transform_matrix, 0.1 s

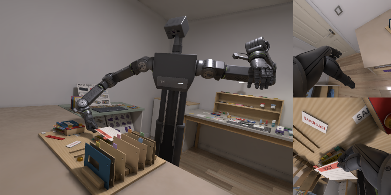R 327 -391 73, 28 95 -12, -10 -9 -99, 0, tips 12 35 104, 20 43 106, 5 44 104, -9 35 47, -18 35 43. L 396 360 419, 0 0 -100, -100 0 0, 81, tips 13 10 103, 18 -89 104, 3 -90 105, -11 -90 102, -24 -88 86. Base. Camera 1102 124 400, -96 -27 -12, -28 95 10
right matrix: 0.956 -0.101 0.276 0.327 -0.285 -0.092 0.954 -0.391 -0.071 -0.991 -0.117 0.073; gripper: 0.000; thumb: 0.012 0.035 0.104; index: 0.020 0.043 0.106; middle: 0.005 0.044 0.104; ring: -0.009 0.035 0.047; little: -0.018 0.035 0.043
left matrix: 0.000 -1.000 -0.002 0.396 -1.000 0.000 0.000 0.360 0.000 0.002 -1.000 0.419; gripper: 0.081; thumb: 0.013 0.010 0.103; index: 0.018 -0.089 0.104; middle: 0.003 -0.090 0.105; ring: -0.011 -0.090 0.102; little: -0.024 -0.088 0.086
base: 0.000 0.000 0.000

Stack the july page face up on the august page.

right matrix: 0.948 -0.105 0.300 0.327 -0.310 -0.089 0.947 -0.391 -0.072 -0.990 -0.117 0.072; thumb: 0.020 0.075 0.074; index: 0.013 0.019 0.092; middle: 0.003 0.025 0.091
left matrix: 0.000 -1.000 -0.002 0.396 -1.000 0.000 -0.002 0.360 0.002 0.002 -1.000 0.419
